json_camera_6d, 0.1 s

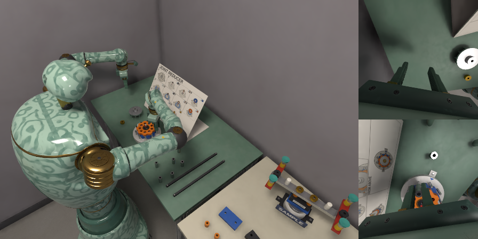R -123 42 1253, 0 71 70, -31 67 -67, 17. L -352 -235 1485, 0 70 71, 20 69 -69, 52. Base. Camera 1002, 0 -71 -71
{"right": {"position": [-0.123, 0.042, 1.253], "rotation": [0.952, 0.214, -0.220, -0.307, 0.672, -0.674], "gripper": 0.017}, "left": {"position": [-0.352, -0.235, 1.485], "rotation": [0.979, -0.144, 0.144, 0.203, 0.695, -0.690], "gripper": 0.052}, "base": [0.000, 0.000, 0.000]}

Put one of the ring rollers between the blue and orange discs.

{"right": {"position": [-0.124, 0.045, 1.257], "rotation": [0.952, 0.214, -0.219, -0.306, 0.673, -0.673], "gripper": 0.000}, "left": {"position": [-0.352, -0.235, 1.485], "rotation": [0.979, -0.144, 0.144, 0.203, 0.695, -0.690], "gripper": 0.052}, "base": [0.000, 0.000, 0.000]}
